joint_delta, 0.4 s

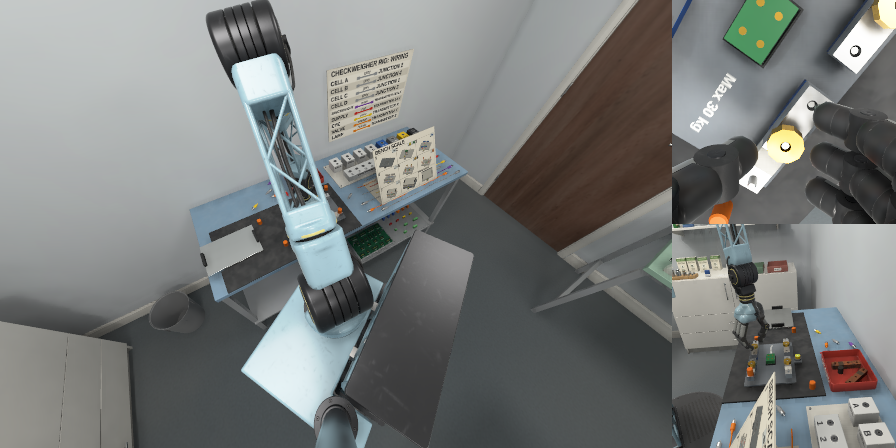R joints 35 41 -11 130 37 12 97, 397 -335 96, 0 0 -100, -100 -6 0, 37, tips 0 -31 176, 30 28 178, 0 29 178, -30 28 178. Torso joints 628. Base. Camera -24 141 968, 28 -50 -82, -87 -49 0

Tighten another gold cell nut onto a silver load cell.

R568493578500245483196499t500501500i500500500m500500500r500500500 B500500500
